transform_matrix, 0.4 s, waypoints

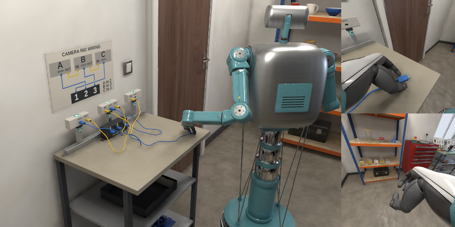R 430 -369 213, 55 15 -82, 26 -97 0, 10, tips 18 30 107, 17 65 108, 7 44 74. L 113 447 14, 26 -47 -85, -88 -48 0, 15, tips 16 -25 124, 15 -68 125, 6 -44 74. Base. Camera -1566 788 860, 91 -11 -39, -12 -99 2
right matrix: 0.794 0.260 0.550 0.430 0.212 -0.965 0.151 -0.369 0.570 -0.003 -0.822 0.213; gripper: 0.010; thumb: 0.018 0.030 0.107; index: 0.017 0.065 0.108; middle: 0.007 0.044 0.074
left matrix: 0.408 -0.876 0.256 0.113 -0.742 -0.482 -0.467 0.447 0.533 0.001 -0.846 0.014; gripper: 0.015; thumb: 0.016 -0.025 0.124; index: 0.015 -0.068 0.125; middle: 0.006 -0.044 0.074
base: 0.000 0.000 0.000

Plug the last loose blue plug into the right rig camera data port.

right thumb: 0.017 0.029 0.106; index: 0.017 0.064 0.108; middle: 0.007 0.044 0.073
left matrix: 0.409 -0.876 0.256 0.113 -0.742 -0.482 -0.466 0.447 0.532 0.001 -0.847 0.012; gripper: 0.008; thumb: 0.015 -0.030 0.124; index: 0.015 -0.062 0.125; middle: 0.006 -0.044 0.075
